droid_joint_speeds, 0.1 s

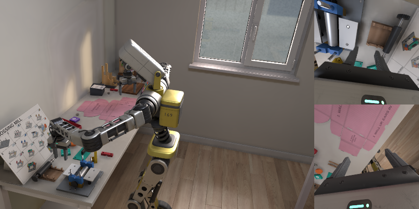R joints 71 86 -62 122 94 -99 81, 330 -370 231, -1 0 -100, -71 -70 1, 104. L joints 74 60 -83 90 82 -83 -59, 467 340 112, 0 -1 -100, 100 1 0, 48. Torso joints 445. Base. Camera -282 1430 1072, 19 -88 -44, -97 -24 6

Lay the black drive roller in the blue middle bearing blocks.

[0.00, 0.00, 0.00, 0.00, 0.00, 0.00, 0.00, 0.06, -0.01, -0.59, 0.05, -1.27, 0.00, 0.08, -0.69, 0.56, -0.001, 0.000, 0.000, 0.00]
